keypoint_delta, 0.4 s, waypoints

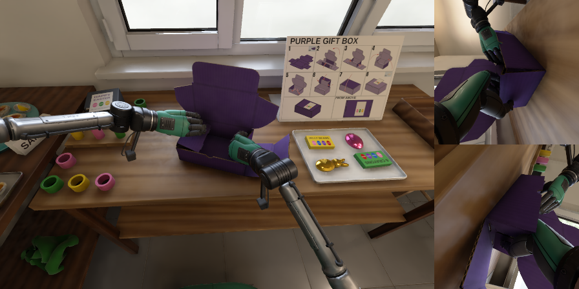R 97 467 404, 32 50 81, -94 9 32, 0, tips 18 43 123, 24 56 125, 4 51 126, -13 49 122, -28 50 109. L -86 441 457, 32 66 68, -94 12 33, 43, tips 16 -32 122, 14 -95 123, 0 -86 125, -12 -72 121, -28 -74 109. Base. Head -3 40. Camera 502, 1 75 66, 100 -1 0

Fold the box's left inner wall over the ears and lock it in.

R491519499521481499522481503t503534480i496481490m501488492r501495497 L500501500513498495482502507t499500500i507527500m503513498r500496500l500496500 B500500500
